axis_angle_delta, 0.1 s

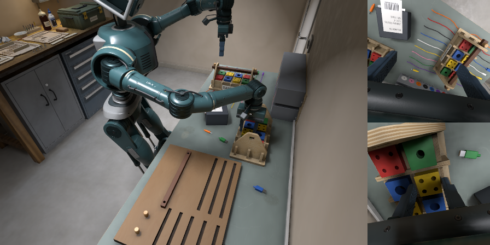R 602 -217 929, 0 0 -100, -96 27 0, 46. L 468 110 1163, 0 0 -100, 0 100 0, 110. Base. Camera 437 -974 1599, -12 75 -65, 99 13 -3

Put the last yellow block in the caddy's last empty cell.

right position: 0.0 0.0 0.0; rotation: 0.14 0.11 -0.98 0.2; gripper: 5.3
left position: 0.0 0.0 0.0
base: 0.0 0.0 0.0
